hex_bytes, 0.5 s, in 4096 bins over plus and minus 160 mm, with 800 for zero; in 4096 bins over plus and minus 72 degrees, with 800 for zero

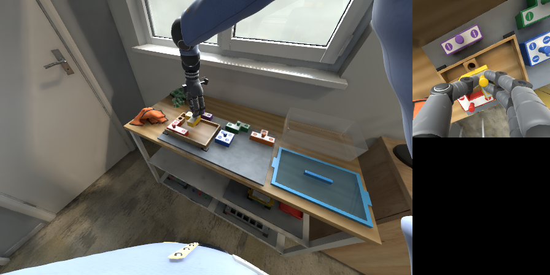R -60 423 607, 1 100 -2, 54 -2 -84, 7, tips 0 -14 176, 15 15 177, -15 16 178. Camera 544, 0 71 70, 100 0 0

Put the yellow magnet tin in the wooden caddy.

7B44FB824802803825FFF800800800800800800800800800
